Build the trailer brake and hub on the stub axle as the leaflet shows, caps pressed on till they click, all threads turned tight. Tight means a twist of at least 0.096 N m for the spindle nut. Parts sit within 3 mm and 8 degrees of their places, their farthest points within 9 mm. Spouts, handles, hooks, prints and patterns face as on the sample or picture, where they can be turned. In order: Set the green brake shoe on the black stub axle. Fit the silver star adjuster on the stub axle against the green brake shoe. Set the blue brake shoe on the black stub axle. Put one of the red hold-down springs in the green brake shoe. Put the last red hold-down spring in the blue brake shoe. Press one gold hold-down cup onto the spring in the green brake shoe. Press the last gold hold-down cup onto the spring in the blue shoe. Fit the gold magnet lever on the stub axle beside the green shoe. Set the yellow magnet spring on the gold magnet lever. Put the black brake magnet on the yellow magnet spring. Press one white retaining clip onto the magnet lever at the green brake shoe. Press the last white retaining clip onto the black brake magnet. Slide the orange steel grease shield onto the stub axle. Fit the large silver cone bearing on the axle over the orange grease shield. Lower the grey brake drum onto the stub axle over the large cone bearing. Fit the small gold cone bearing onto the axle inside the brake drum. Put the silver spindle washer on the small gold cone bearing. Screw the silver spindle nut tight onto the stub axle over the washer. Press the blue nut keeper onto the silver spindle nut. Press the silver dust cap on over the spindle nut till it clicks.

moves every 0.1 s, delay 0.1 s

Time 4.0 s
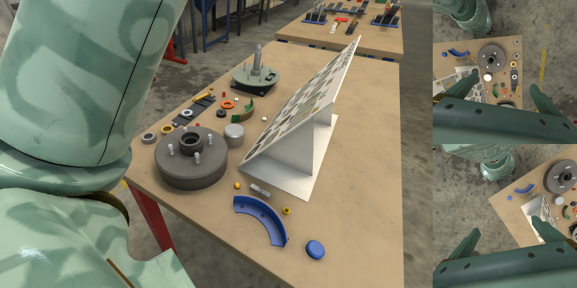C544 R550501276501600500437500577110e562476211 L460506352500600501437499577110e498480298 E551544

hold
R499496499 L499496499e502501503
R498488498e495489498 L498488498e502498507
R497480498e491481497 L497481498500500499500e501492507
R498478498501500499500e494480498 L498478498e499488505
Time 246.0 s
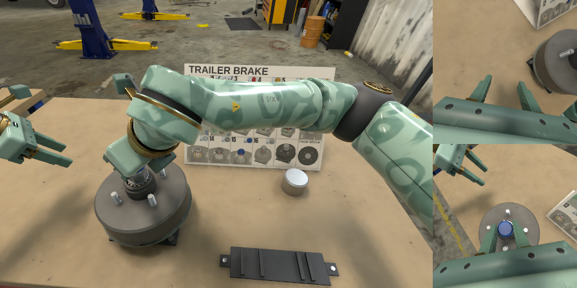C543 R455572313447577535555500583032e553545314 L405589333538586533566500425056e369551245 E488542

R500510500
R500509500
R499510501501500500500
R498512502e500503500
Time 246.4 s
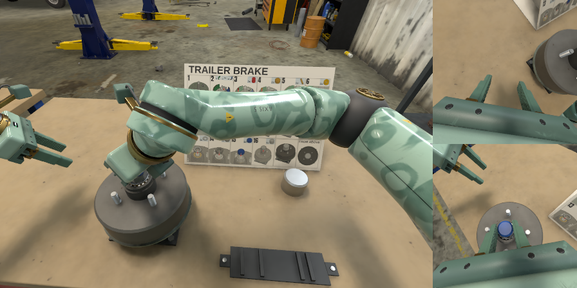C543 R454576314447577535555500583032e552548314 L405589333538586533566500425056e369551245 E488542

R498513502e500502500
hold
hold
hold
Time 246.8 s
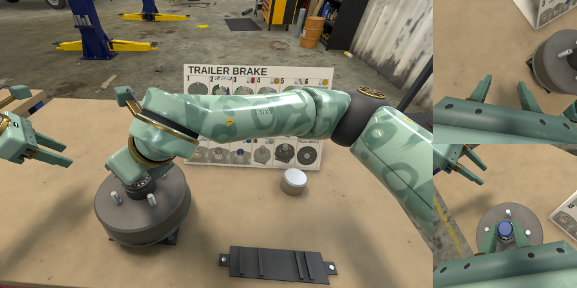C543 R454576314446576537555499583032e552547315 L405589333538586533566500425056e369551246 E488542

R499509502
R500505501
R500501501
R501498500
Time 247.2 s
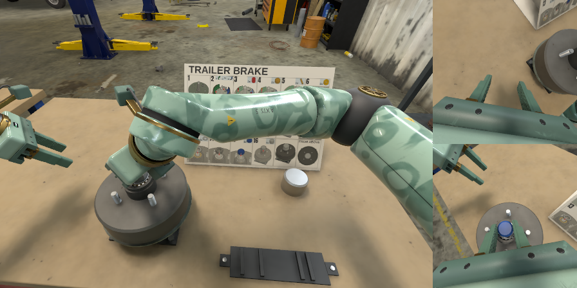C543 R455576314446576536555500583032e553546315 L405589333538586533566500425056e369551245 E488542

hold
R501497500
hold
hold
R501498500500501500510
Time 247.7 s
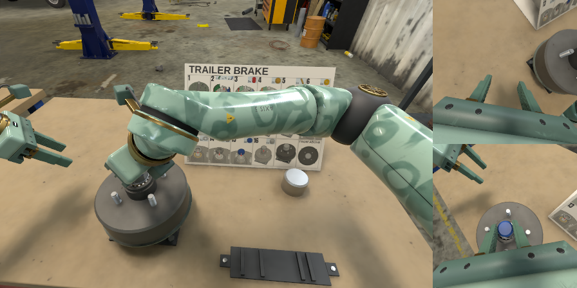C543 R455576314447577535555500583032e553546314 L405589333538586533566500425056e369551245 E488542

R501498500500501500507
R501492499
R502485500
R510479502499501498500
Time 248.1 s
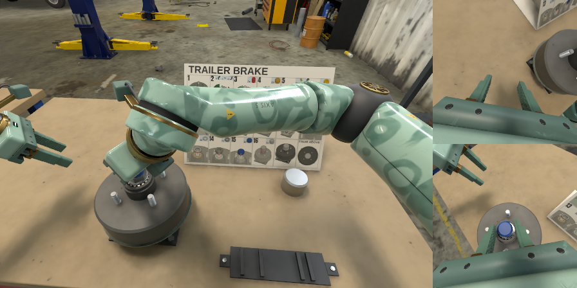C543 R455573314447577536556500583039e553544314 L405589333538586533566500425056e369551245 E488542

R522479504497502497500
R536490506496503496500
R547503508496504495500
R551513509496504495500
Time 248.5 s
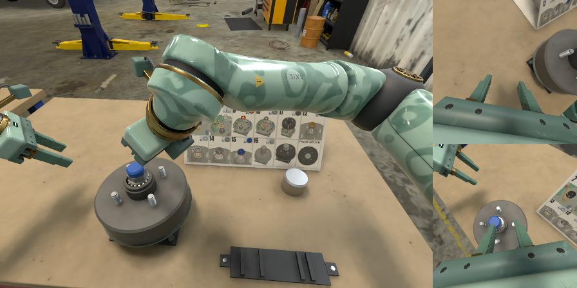C543 R470568317453582534560500580039e565539314 L405589333538586533566500425056e369551245 E488542

R551518509496504495540
R551520508496504494540
R550521508496504494526
R550521508496504495500
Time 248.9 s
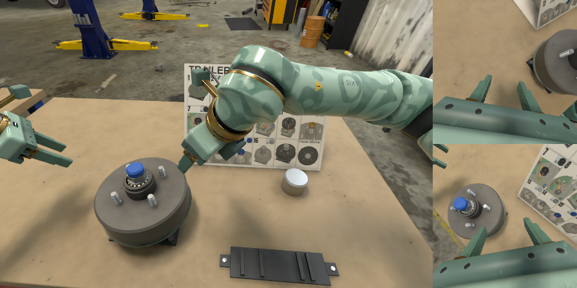C543 R492577321462587532564500577079e584543310 L405589333538586533566500425056e369551245 E488542

R551520509495504495500
R551520509495504495500
R550520508496504495500
R549520508496503495500
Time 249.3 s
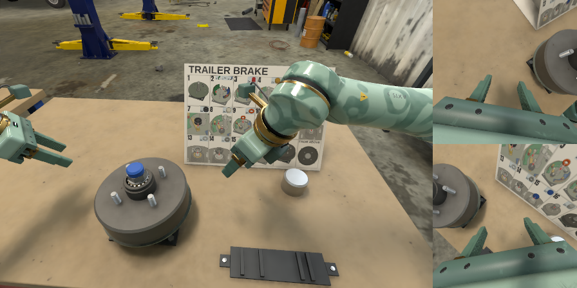C543 R514586326470591528569500573079e602546300 L405589333538586533566500425056e369551245 E488542

R550520509495504495500
R550520508495504495500
R549519508496504495500
R547518508496504495500
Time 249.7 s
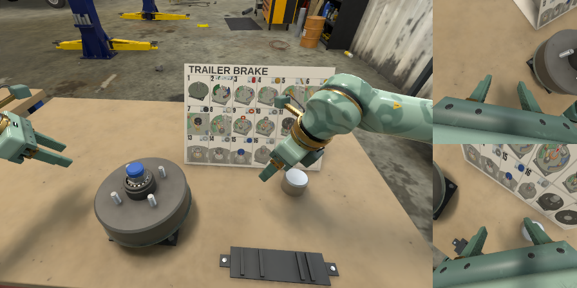C543 R536595330478595523573500569079e615547288 L405589333538586533566500425056e369551245 E488542

R542516507496503496500
R531512506497502497500
R520507504498502498500
R510503501
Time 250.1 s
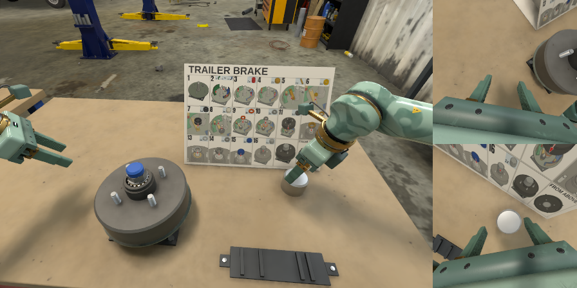C543 R550600333482596520575500566079e620547283 L405589333538586533566500425056e369551245 E488542

hold
hold
hold
hold
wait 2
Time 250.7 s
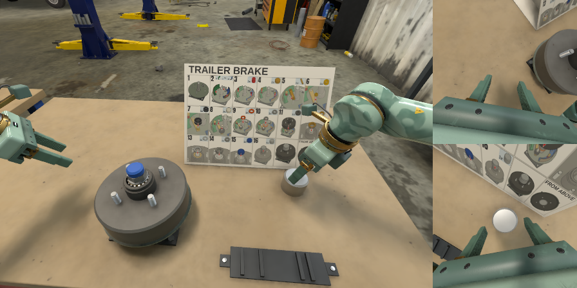C543 R551601333483597519575500566079e621547281 L405589333538586533566500425056e369551245 E488542

R497504502
R495509504
R496514504
R498516503
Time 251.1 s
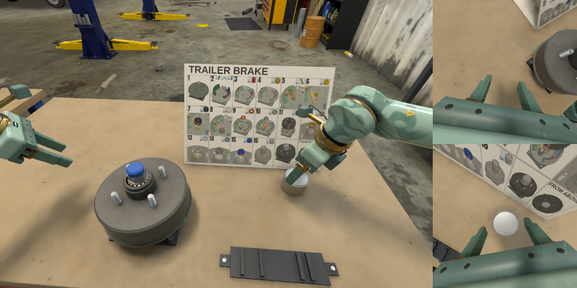C543 R550605334483597519575500566079e620549283 L405589333538586533566500425056e369551245 E488542

R499516501
R500515499
R500514499
R500511499
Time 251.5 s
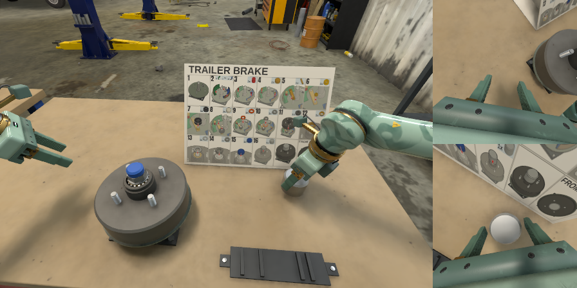C543 R549611335483597519575500566079e619551284 L405589333538586533566500425056e369551245 E488542

R501506500
R501502500
hold
R500499499500500500473
